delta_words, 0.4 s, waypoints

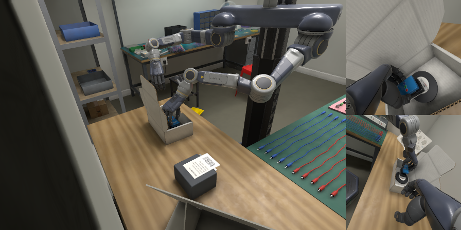R -97 485 1089, 8 100 0, 12 -1 -99, 50, tips 15 14 124, 21 79 126, 4 80 125, -13 80 122, -27 81 110. L -47 560 836, 0 100 0, 89 0 45, 35, tips 15 -21 124, 21 -71 125, 4 -71 125, -12 -71 122, -28 -68 110. Base. Camera 637, -4 54 84, 100 7 0

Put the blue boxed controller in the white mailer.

R right 0 open 1t500500500i500500500m500500500r500500500l500499500 L down 17 tipaway 0 close 20t500487497i500507498m500504499r500502500l500500500 B500500501
